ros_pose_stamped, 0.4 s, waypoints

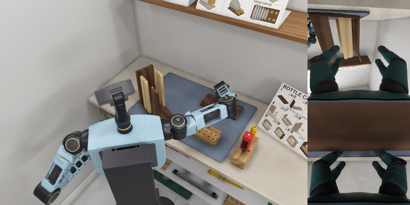R 516 -656 30, 41 -41 -81, 70 71 0, 70, tips 18 -43 131, 19 43 131, -19 43 131, -19 -43 131. L 364 88 117, 81 -59 0, 59 81 0, 86, tips 19 51 131, 19 -51 131, -19 -51 131, -19 51 131. Base. Camera -699 -100 1291, 71 -4 -71, -13 -99 -8
right_pose: {position: {x: 0.5162, y: -0.6559, z: 0.0300}, orientation: {x: 0.363, y: 0.880, z: -0.115, w: 0.283}}
right_gripper: {position: 0.0701}
right_thumb: {thumb_x: 0.0180, thumb_y: -0.0432, thumb_z: 0.1311}
right_index: {index_x: 0.0186, index_y: 0.0431, index_z: 0.1310}
right_middle: {middle_x: -0.0186, middle_y: 0.0426, middle_z: 0.1308}
right_ring: {ring_x: -0.0186, ring_y: -0.0425, ring_z: 0.1312}
left_pose: {position: {x: 0.3643, y: 0.0885, z: 0.1173}, orientation: {x: 0.220, y: 0.672, z: -0.220, w: 0.672}}
left_gripper: {position: 0.0861}
left_thumb: {thumb_x: 0.0187, thumb_y: 0.0511, thumb_z: 0.1313}
left_index: {index_x: 0.0186, index_y: -0.0512, index_z: 0.1313}
left_middle: {middle_x: -0.0186, middle_y: -0.0513, middle_z: 0.1313}
left_ring: {ring_x: -0.0186, ring_y: 0.0509, ring_z: 0.1311}
base: {forward: 0.0000, left: 0.0000, turn_left: 0.000}

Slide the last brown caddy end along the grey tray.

right_pose: {position: {x: 0.4724, y: -0.6134, z: 0.0287}, orientation: {x: 0.363, y: 0.881, z: -0.114, w: 0.281}}
right_gripper: {position: 0.0699}
right_thumb: {thumb_x: 0.0183, thumb_y: -0.0433, thumb_z: 0.1311}
right_index: {index_x: 0.0186, index_y: 0.0432, index_z: 0.1310}
right_middle: {middle_x: -0.0186, middle_y: 0.0429, middle_z: 0.1309}
right_ring: {ring_x: -0.0186, ring_y: -0.0428, ring_z: 0.1312}
left_pose: {position: {x: 0.3641, y: 0.0886, z: 0.1173}, orientation: {x: 0.220, y: 0.672, z: -0.220, w: 0.672}}
left_gripper: {position: 0.0864}
left_thumb: {thumb_x: 0.0187, thumb_y: 0.0516, thumb_z: 0.1316}
left_index: {index_x: 0.0186, index_y: -0.0516, index_z: 0.1312}
left_middle: {middle_x: -0.0186, middle_y: -0.0520, middle_z: 0.1312}
left_ring: {ring_x: -0.0186, ring_y: 0.0509, ring_z: 0.1310}
base: {forward: -0.0001, left: -0.0001, turn_left: 0.000}
